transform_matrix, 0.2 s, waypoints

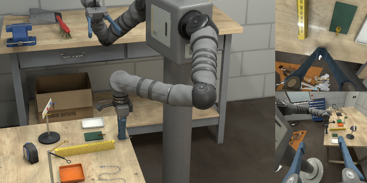R 328 -123 323, 9 90 -42, 100 -8 4, 124. L 432 271 12, 0 0 -100, -24 -97 0, 0. Camera 1079 1748 1023, -39 -80 -45, -90 45 -1
right matrix: -0.003 0.996 0.087 0.328 0.424 -0.077 0.902 -0.123 0.906 0.039 -0.422 0.323; gripper: 0.124
left matrix: 0.971 -0.238 -0.001 0.432 -0.238 -0.971 0.000 0.271 -0.001 0.000 -1.000 0.012; gripper: 0.000

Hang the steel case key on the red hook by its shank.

left matrix: 0.971 -0.238 -0.003 0.431 -0.238 -0.971 -0.001 0.272 -0.003 0.002 -1.000 0.013
